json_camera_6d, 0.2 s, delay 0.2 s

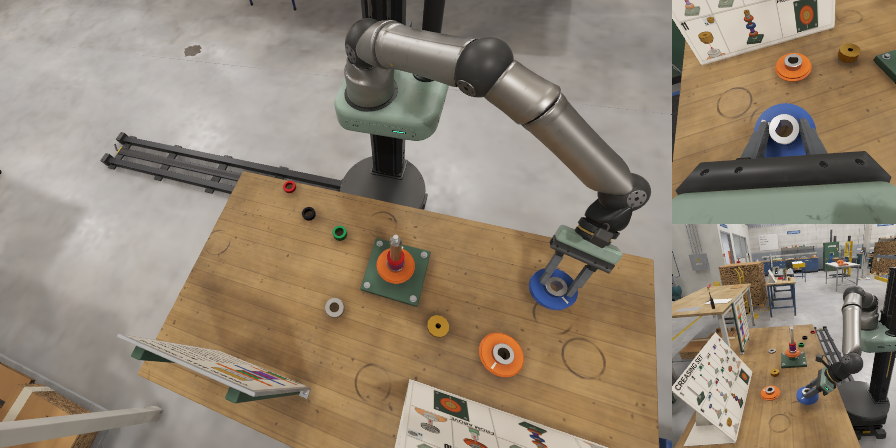R 489 133 720, -28 87 41, -82 -44 36, 44. Base. Camera 1632, -16 -43 -89
{"arm": {"position": [0.489, 0.133, 0.720], "rotation": [-0.496, 0.238, -0.835, -0.822, -0.440, 0.363], "gripper": 0.044}, "base": [0.000, 0.000, 0.000]}

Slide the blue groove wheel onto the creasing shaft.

{"arm": {"position": [0.443, 0.114, 0.693], "rotation": [-0.324, 0.303, -0.896, -0.941, -0.201, 0.273], "gripper": 0.033}, "base": [0.000, 0.000, 0.000]}
